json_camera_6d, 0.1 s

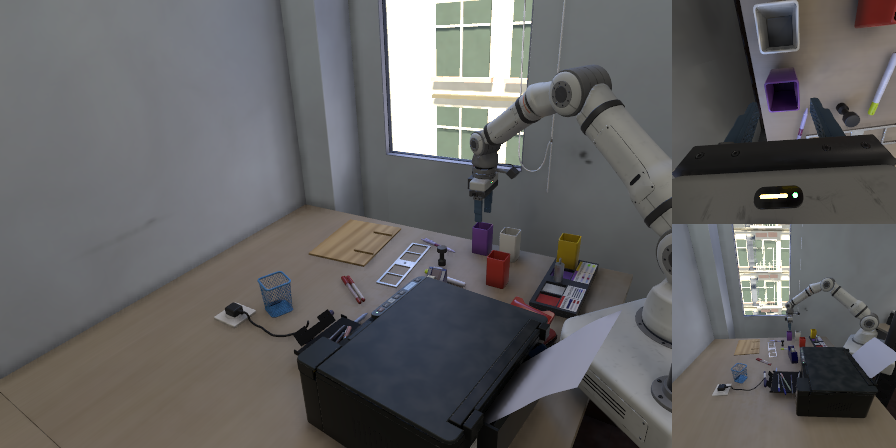R 447 -33 1502, 10 90 43, -59 40 -71, 65. Base. Camera 785, -9 -90 -43
{"arm": {"position": [0.447, -0.033, 1.502], "rotation": [0.804, 0.179, -0.567, -0.587, 0.398, -0.705], "gripper": 0.065}, "base": [0.000, 0.000, 0.000]}

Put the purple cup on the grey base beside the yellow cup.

{"arm": {"position": [0.448, -0.023, 1.507], "rotation": [0.802, 0.180, -0.569, -0.589, 0.395, -0.705], "gripper": 0.065}, "base": [0.000, 0.000, 0.000]}
